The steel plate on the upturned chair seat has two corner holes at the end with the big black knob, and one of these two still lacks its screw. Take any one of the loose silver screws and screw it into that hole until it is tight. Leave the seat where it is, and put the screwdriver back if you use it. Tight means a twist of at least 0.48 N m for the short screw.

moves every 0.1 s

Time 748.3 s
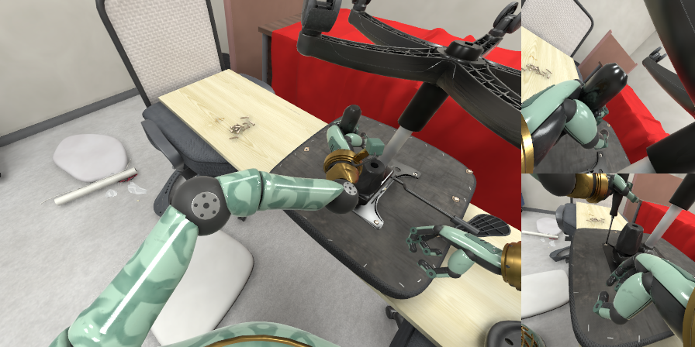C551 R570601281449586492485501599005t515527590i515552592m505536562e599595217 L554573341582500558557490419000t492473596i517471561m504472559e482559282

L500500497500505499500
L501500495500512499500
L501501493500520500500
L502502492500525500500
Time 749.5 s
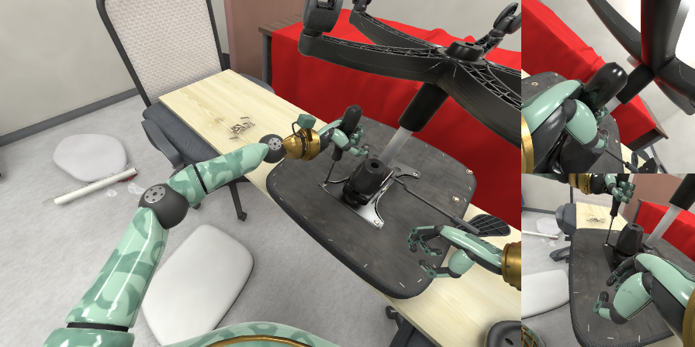C551 R571601281449586492485501599005t515527590i515552592m505536562e600595217 L556573328591502458459490409000t492473596i517471561m505472559e462576292

L495502493499522499500
L496502494499516498500
L497501496499509498500
hold
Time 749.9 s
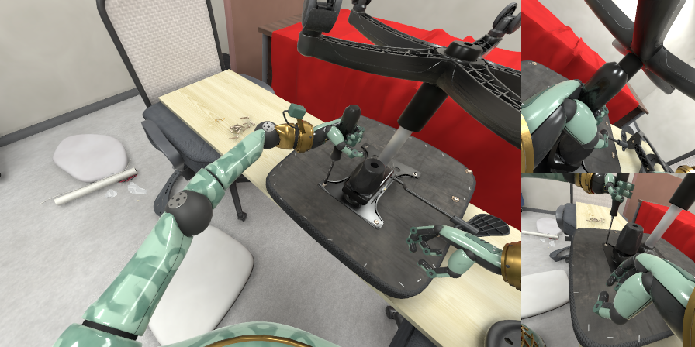C551 R570601281449586492485501599005t515527590i515552592m505536562e599595217 L554573327581502441441490420000t492473596i517471561m505472559e472577290

hold
hold
Li500502506m500500509
Lm500498511
Li500501506m500496513
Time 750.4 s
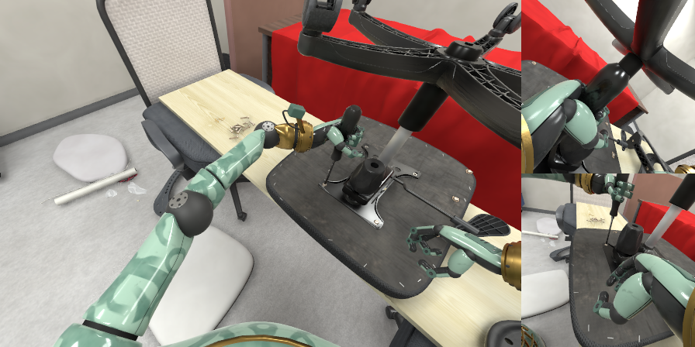C551 R570601281449586492485501599005t515527590i515552592m505536562e599595217 L554573326580501441441490420000t492473596i517473565m505472565e472577289

Li500500506m500498510
Li500501506m500503505
Li499501504m500504500
Li499501501m500503497
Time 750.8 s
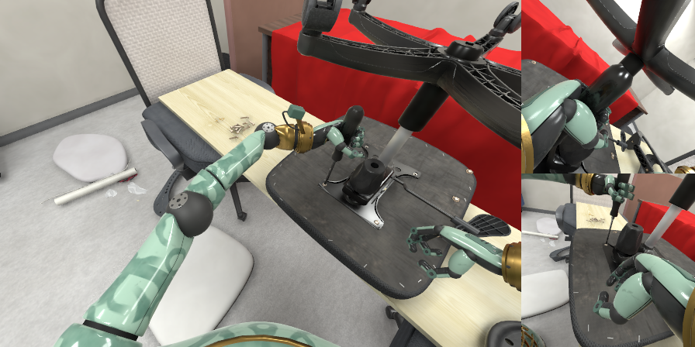C551 R570601281449586492485501599005t515527590i515552592m505536562e599595217 L554573326581500441441490420000t492473596i517474572m505472574e472577289

Lm500500497
hold
hold
hold
L500500500500492500500
